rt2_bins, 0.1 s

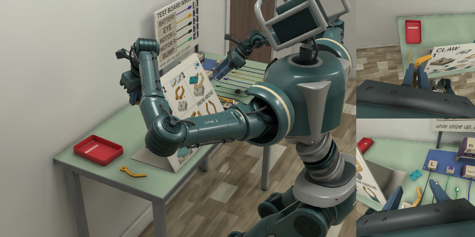R 517 -259 143, 56 43 -71, 61 -80 0, 69. L 430 329 296, 37 -8 -92, -19 -98 1, 12. Base. Camera -523 1264 999, 55 -66 -50, -78 -63 -3

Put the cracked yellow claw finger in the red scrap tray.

0 128 128 128 128 128 128 97 128 128 128 128 128 128 254 128 127 128
